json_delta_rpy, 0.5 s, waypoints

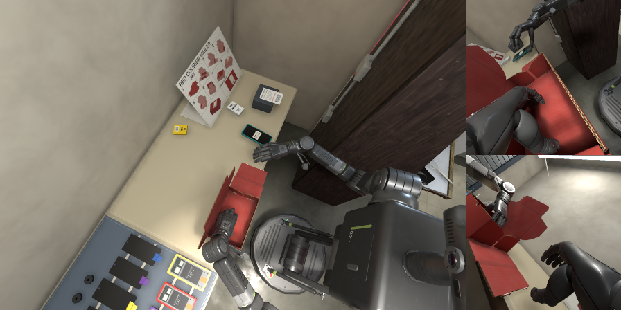R 425 -265 929, 65 41 -63, 44 48 76, 57, tips 15 11 124, 21 83 125, 4 83 125, -12 83 121, -28 86 110. L 431 59 876, -3 -1 -100, -8 100 -1, 80, tips 16 1 124, 21 -90 126, 3 -98 124, -13 -93 122, -28 -94 107. Base. Camera 411 136 1873, 14 -36 -92, -91 -40 2

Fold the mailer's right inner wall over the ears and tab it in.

{"right": {"position": {"x": -44.4, "y": -32.0, "z": -36.3}, "rotation": {"roll": -9.3, "pitch": -18.4, "yaw": 17.0}, "thumb": {"thumb_x": 0.0, "thumb_y": -0.2, "thumb_z": 0.0}, "index": {"index_x": 0.0, "index_y": 0.2, "index_z": 0.0}, "middle": {"middle_x": 0.1, "middle_y": 0.6, "middle_z": 0.2}, "ring": {"ring_x": 0.1, "ring_y": -0.2, "ring_z": -0.1}}, "left": {"position": {"x": -2.9, "y": 2.0, "z": -16.0}, "rotation": {"roll": 0.6, "pitch": 0.9, "yaw": -0.1}, "grip": 0.80, "thumb": {"thumb_x": -0.9, "thumb_y": -2.7, "thumb_z": 0.3}, "index": {"index_x": 0.1, "index_y": -2.6, "index_z": -0.1}, "middle": {"middle_x": 0.1, "middle_y": 2.2, "middle_z": 1.0}, "ring": {"ring_x": 0.0, "ring_y": -0.2, "ring_z": 0.0}, "little": {"little_x": -0.1, "little_y": 0.0, "little_z": 0.1}}, "base": {"forward": 0.0, "left": 0.1, "turn_left": 0.0}}
